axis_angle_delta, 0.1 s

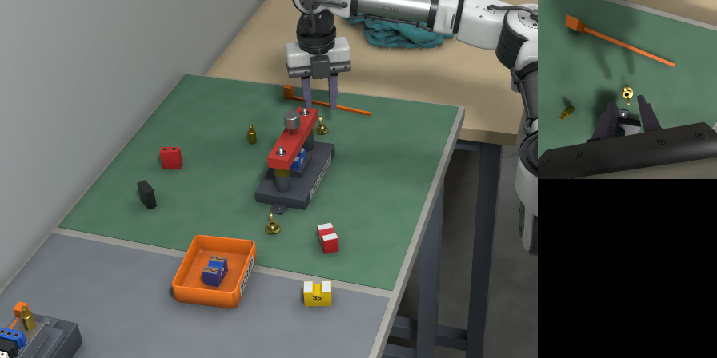R 712 -298 61, -1 0 -100, -88 -48 0, 34. Base. Camera 167 994 932, 37 -71 -59, -91 -40 -8

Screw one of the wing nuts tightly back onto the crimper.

position: 0.0 0.1 0.1; rotation: -0.26 -0.96 -0.02 0.3
base: 0.0 0.0 0.0
